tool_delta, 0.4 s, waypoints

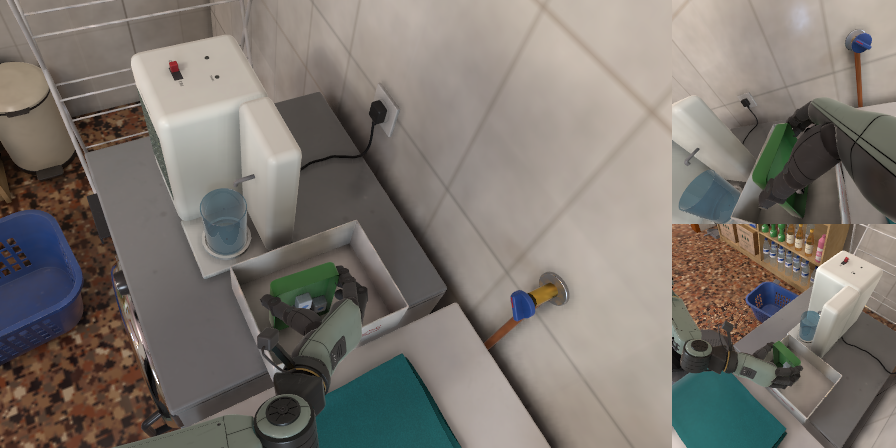R 50 751 351, -36 53 77, 91 1 41, 107, tips 19 -9 149, 27 117 150, 5 117 150, -16 112 145. Camera 917, 11 84 53, 99 -13 0

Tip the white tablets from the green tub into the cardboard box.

R488497492495522502485t501527504i500485502m500487500r500500500
